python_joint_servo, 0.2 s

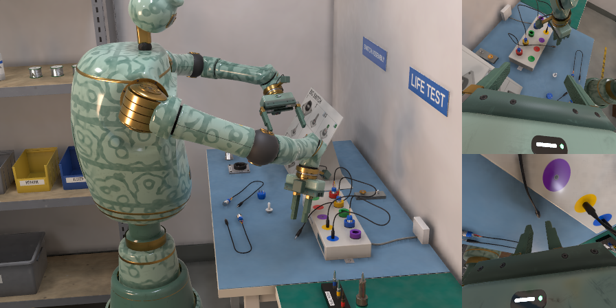R joints 72 4 -95 57 113 -112 45, 467 -70 64, -22 -24 -95, 74 -67 0, 26. L joints 63 68 -68 101 136 -61 -44, 479 238 249, 20 -75 -63, -97 -26 0, 110. Torso joints 378. Base. Camera 182 -1699 898, 5 93 -35, 100 -7 -4
right.servo_j([1.260, 0.069, -1.651, 1.002, 1.969, -1.946, 0.787])
right.gripper.move(0.026)
left.servo_j([1.104, 1.183, -1.180, 1.770, 2.373, -1.060, -0.763])
left.gripper.move(0.110)
torso.move(0.378)
base.move(0.000, 0.000, 0.000)

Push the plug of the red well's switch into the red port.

right.servo_j([1.216, 0.035, -1.654, 0.920, 1.907, -1.902, 0.721])
left.servo_j([1.103, 1.183, -1.180, 1.770, 2.373, -1.060, -0.764])
